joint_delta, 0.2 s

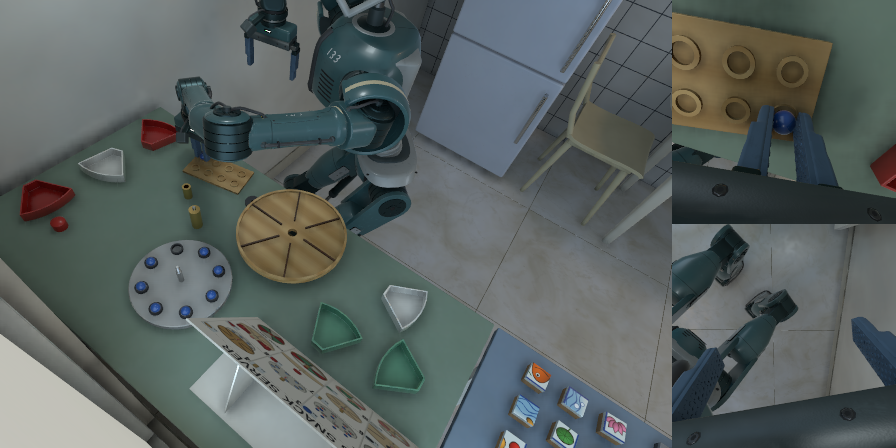R joints 136 24 -100 124 131 -75 28, 262 -38 241, 0 2 -100, 90 -44 -1, 110. L joints 99 23 -114 98 -84 69 -48, 446 72 26, 0 -1 -100, 87 -50 0, 19. Torso joints 325. Base. Camera 266 925 870, -16 -58 -79, -99 8 14

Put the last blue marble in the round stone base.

L502501501501501502500496 B500500500
